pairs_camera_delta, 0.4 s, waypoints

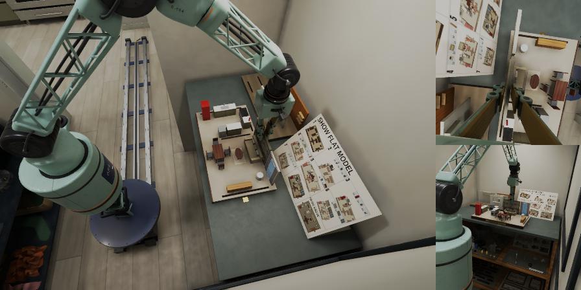R 205 -48 962, 0 54 84, -98 17 -11, 17. Base. Camera 949, -1 -54 -84

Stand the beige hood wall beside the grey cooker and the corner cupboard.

position x=-1 y=-22 z=-26 | base forward=+0 left=+0 turn_left=+0.0
